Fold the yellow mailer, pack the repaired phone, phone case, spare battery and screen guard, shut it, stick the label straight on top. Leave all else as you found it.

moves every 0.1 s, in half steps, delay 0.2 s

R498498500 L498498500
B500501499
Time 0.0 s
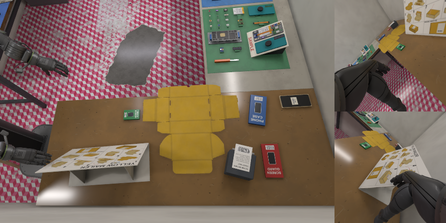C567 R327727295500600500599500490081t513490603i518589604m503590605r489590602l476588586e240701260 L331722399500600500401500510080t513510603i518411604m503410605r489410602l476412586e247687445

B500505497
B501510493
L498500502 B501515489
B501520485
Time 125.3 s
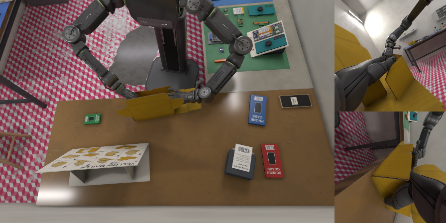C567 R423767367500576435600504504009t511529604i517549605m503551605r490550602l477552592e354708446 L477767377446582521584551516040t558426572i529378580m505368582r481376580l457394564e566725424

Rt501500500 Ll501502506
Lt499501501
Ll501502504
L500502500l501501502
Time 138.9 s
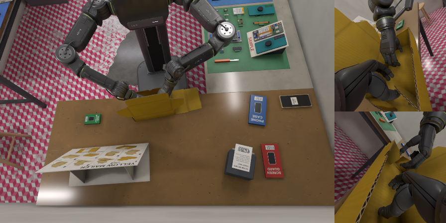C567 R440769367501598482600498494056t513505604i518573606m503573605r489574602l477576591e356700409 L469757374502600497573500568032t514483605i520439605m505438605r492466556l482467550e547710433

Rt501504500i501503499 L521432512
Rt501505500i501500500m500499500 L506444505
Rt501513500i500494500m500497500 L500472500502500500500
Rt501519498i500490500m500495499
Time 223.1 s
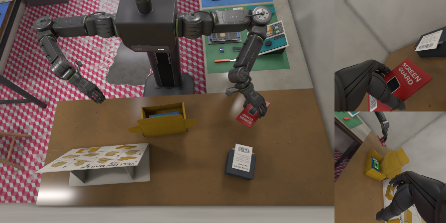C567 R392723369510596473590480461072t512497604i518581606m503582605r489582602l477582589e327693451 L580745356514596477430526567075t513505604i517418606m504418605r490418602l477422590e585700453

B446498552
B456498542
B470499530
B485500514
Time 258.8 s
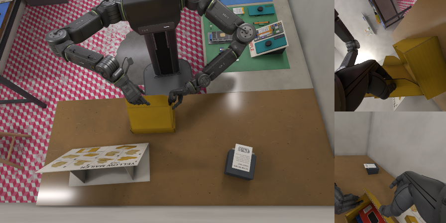C567 R453702349541591506541488410032t512509604i512570605m505536562r492534555l482533550e362674408 L478740352464522409593511466000t514467601i514458605m505462553r491464547l482465543e569713432

L498474482532500501500
L498474480532500499500
R499502508500502502500 L498476480532500499500t506474485
R501514532497512514500 L501482486522500498500
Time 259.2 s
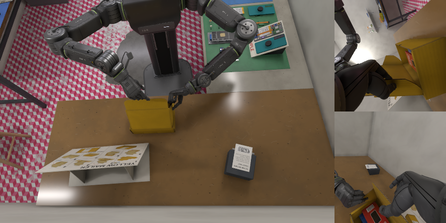C567 R453700353541591506541488410032t512509604i512570605m505536562r492534555l482533550e361673409 L478737350464535414593516468000t514467601i514458605m505462553r491464547l482465543e568703428

R503528558494524528500 L501490494512500499500t505480490i504520490
R506552573491532537500 Lt501493497i501507497
R506572567490534541500 L500498502t500501500i500499500
R506592549491530537500e549480472 L500498502t500501500i500499500
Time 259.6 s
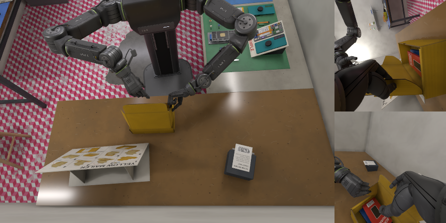C567 R453703358533594502535489407032t512509604i512570605m505536562r492534555l482533550e361671410 L478735348464546419593519470000t515467601i514458605m505462553r491464547l482465543e565691423

R505604531493526534500 L503496506
R506612521493524530500e566496460 L520484528t500500499
R505610516494520526500e576488462 L542470552t500504500i500495500m500500501r500500501l500500501
R503578512494514518500e560484475 L567464562t500512502i499486500m500501504r500502503l500500502
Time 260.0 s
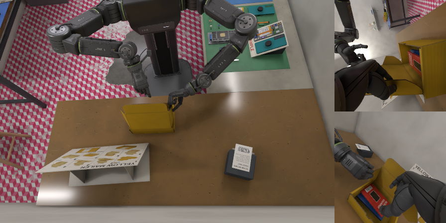C567 R453718365512599493521490403032t512509604i512570605m505536562r492534555l482533550e367667407 L478735348464546419593520470000t514470602i514456605m505462553r491464547l482465543e565691423

R501540508497508510500 L587466558t499518503i499484500m500501506r500501503l500501502
L599478541t499512502i499488500m500500503r500501505l501502504
L600486523t499504501m500501504l500501503
L573494510t499497500m500501503r500501504
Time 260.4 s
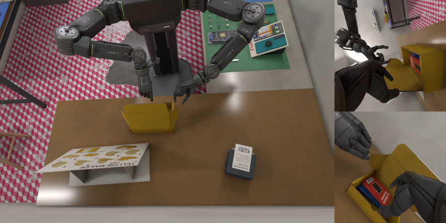C567 R454731367502599489514489402032t512509604i512570605m505536562r492534555l482533550e377665402 L489730357464545418593520470018t513484604i513443605m505463558r491465550l482466545e573686433

L542496504t500496500m500500504l500500501
Lt500497500m500500502l501500501
Lr500500501l501500501
Lm500500501l500500501
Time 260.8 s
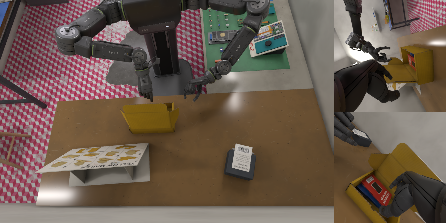C567 R454731367502599490513490401032t512509604i512570605m505536562r492534555l482533550e378665402 L501729359464546419593520470018t513483604i513440605m505464561r491466554l481467548e578682441

Ll500500501
Ll500500501
hold
R498500502 L498500500
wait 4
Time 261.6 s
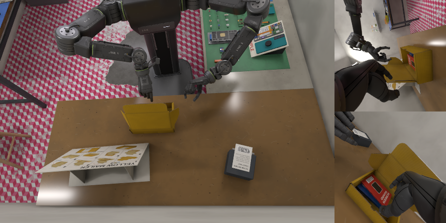C567 R454731367502599490513490401032t512509604i512570605m505536562r492534555l482533550e378665402 L501729359464546419593520470018t513482604i513439605m505464562r491466555l482467549e578681441

R506524480502506500500t500506500i500494500
R514548459506512501500t500511500i500489500
R521568442510516501500t501505500i501495500
R524574436510518501500t502515498i502486498m500500498r500500498l500500498e559544465
R522576436508516501500t500502500i500496500m500500501r500500501l501500500e557546469
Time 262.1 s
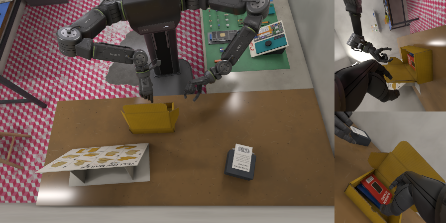C567 R454734364501600491511491401025t512513604i512565605m505536562r492534555l482533550e380667400 L501729359464546419593520470018t513482604i513439605m505464562r491466555l482467549e578682441

R519576437506512501500t500502500m500500501r500500501e553550472
R517578439502508500500t500507499i500491498m500501500r500501500l501500500e548554476
R515576443t500499501i500501500m500501500r499500500l499500500e544554480
R509560461r499500500l499500500
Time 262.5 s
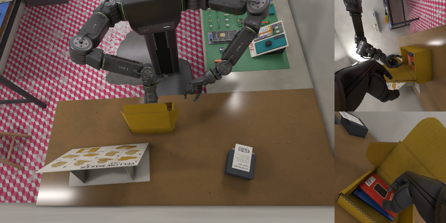C567 R458746353500600497502497400014t513521604i513558605m505536562r492534555l483533550e389675395 L501729359464546419593520470018t513482604i513439605m505464562r491466555l482467549e578682441

R504540478m500500501r500500501
R501524494
R498518500l501500500
hold
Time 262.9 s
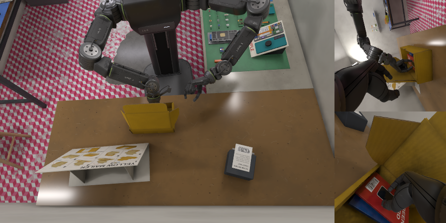C567 R461757346499600497500497400014t513520605i513558605m505537562r491534555l482533550e395682393 L501729359464546419593520470018t513482604i513439605m505464562r491466555l482467549e578682441

hold
R490510501t500499500
R484510501
R478510502500500500500
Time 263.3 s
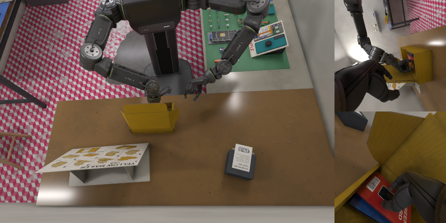C567 R461758346500600497500497400014t513521604i513558605m505537562r492534556l482533550e395683392 L501728359464546419593520470018t513482604i513439605m505464562r491466555l482467549e578682441

R474510502
R470508501t495498500
R472508502t494498501
R478508500t493497501
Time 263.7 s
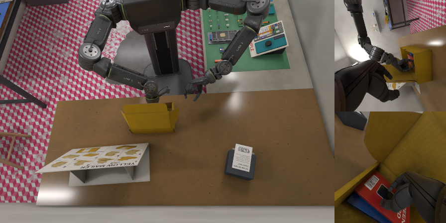C567 R459758346500600497500497400014t517521604i513558605m505537562r492534556l482533550e393683393 L501729359464546419593520470018t513482604i513439605m505464562r491466555l482467549e578682441

R486506501t495502500i500496499r500500499
R492490501t496498500i499500500
R494476501t496498500
R496472502t497497501i500502501
